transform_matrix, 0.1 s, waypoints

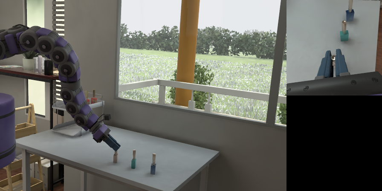R 106 -616 80, -23 -73 -65, -95 30 0, 12. Base. Camera -1369 -445 617, 96 -19 -18, -18 -98 5
matrix: -0.196 -0.954 -0.226 0.106 -0.619 0.299 -0.726 -0.616 0.760 -0.002 -0.650 0.080; gripper: 0.012
base: 0.000 0.000 0.000

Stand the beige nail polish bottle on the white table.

matrix: -0.196 -0.954 -0.226 0.107 -0.619 0.299 -0.726 -0.616 0.761 -0.002 -0.649 0.077; gripper: 0.000
base: 0.000 -0.001 0.001
